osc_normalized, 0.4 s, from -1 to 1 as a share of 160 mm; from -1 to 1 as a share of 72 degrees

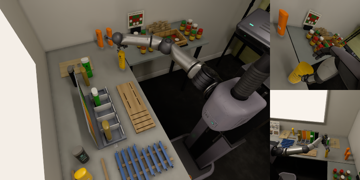R 320 -710 188, 14 -21 -97, -84 -54 0, 58, tips 12 4 104, 20 74 105, 5 74 105, -8 34 55. Base. Camera 598 197 955, -24 -55 -80, -93 38 1

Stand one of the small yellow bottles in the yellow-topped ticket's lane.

[0.008, -0.001, -0.147, 0.001, 0.000, 0.060, -0.17, 0.000, 0.031, 0.000, 0.000, -0.032, 0.000, 0.000, -0.032, 0.000, 0.000, 0.000, 0.000, 0.000, 0.000, 0.000]
